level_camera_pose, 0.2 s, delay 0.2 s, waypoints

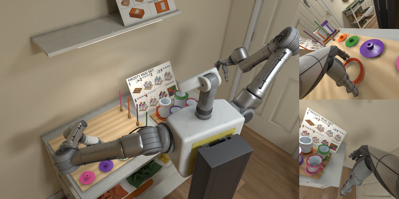R 469 933 1361, 0 100 0, -42 0 91, 104, tips 9 -10 133, 25 112 135, 7 113 135, -11 113 131. L -332 1289 1002, 1 100 0, -94 1 -34, 104, tips 9 10 133, 26 -112 135, 7 -113 136, -11 -44 71. Base. Camera 1320, 0 64 76, 100 -1 0
R617733590500600500458500591104t500500500i500500500m500500500r500500500 L417822501501600500406501466104t500500500i500500500m500500500r500500500 B500500500

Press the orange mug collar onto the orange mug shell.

L417823501501600499406501465102t501495501i500503501m500504500 B500499500
